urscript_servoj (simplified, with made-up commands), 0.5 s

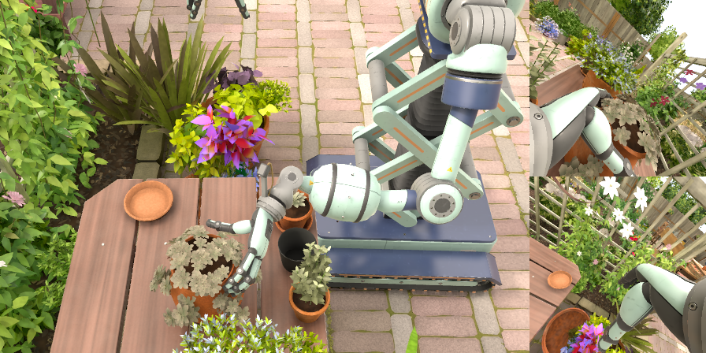R joints 111 4 -95 81 -105 82 -101, 584 93 1026, 0 0 -100, 100 0 0, 96, tips 15 -12 123, 21 106 124, 4 106 125, -13 107 122. L joints 4 35 -1 98 -34 -66 154, 565 569 784, 91 30 -30, 32 -95 4, 96, tips 15 30 113, 21 -122 114, 4 -122 116, -12 -125 110. Torso joints 301. Camera 446 1098 1738, 2 -61 -79, -100 -4 0
right: servoj([1.9454, 0.0683, -1.6553, 1.4186, -1.8381, 1.4303, -1.7599])
right: rq_move(0)
right: set_thumb([0.015, -0.012, 0.123])
right: set_index([0.021, 0.106, 0.124])
right: set_middle([0.004, 0.106, 0.125])
right: set_ring([-0.013, 0.107, 0.122])
left: servoj([0.0763, 0.6026, -0.0260, 1.7029, -0.5910, -1.1582, 2.6835])
left: rq_move(0)
left: set_thumb([0.015, 0.030, 0.113])
left: set_index([0.021, -0.122, 0.114])
left: set_middle([0.004, -0.122, 0.116])
left: set_ring([-0.012, -0.125, 0.110])
set_torso([0.301])

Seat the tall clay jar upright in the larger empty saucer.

right: servoj([1.9442, 0.0677, -1.6556, 1.4153, -1.8380, 1.4291, -1.7623])
left: servoj([0.0782, 0.6027, -0.0270, 1.6984, -0.5883, -1.1495, 2.6867])
left: rq_move(1)
left: set_thumb([0.015, 0.026, 0.115])
left: set_index([0.021, -0.119, 0.116])
left: set_middle([0.004, -0.115, 0.120])
left: set_ring([-0.013, -0.115, 0.117])
